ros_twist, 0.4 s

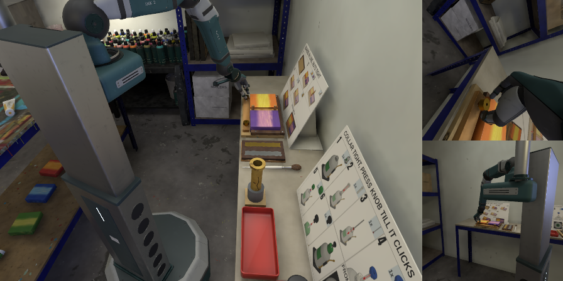R 661 -232 65, 8 -42 -90, 99 16 2, 20, tips 15 22 124, 15 71 125, 6 44 74. Base. Camera -435 -659 735, 66 40 -64, 47 -88 -6

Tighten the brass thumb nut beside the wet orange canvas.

twist: {linear: {x: 0.005, y: -0.024, z: 0.033}, angular: {x: 0.24, y: -0.24, z: -0.36}}
gripper: {position: 0.039}
thumb: {thumb_x: 0.000, thumb_y: -0.025, thumb_z: 0.000}
index: {index_x: 0.000, index_y: 0.025, index_z: 0.000}
middle: {middle_x: 0.000, middle_y: 0.000, middle_z: 0.000}
cmd_vel: {linear: {x: 0.000, y: 0.000}, angular: {z: 0.000}}
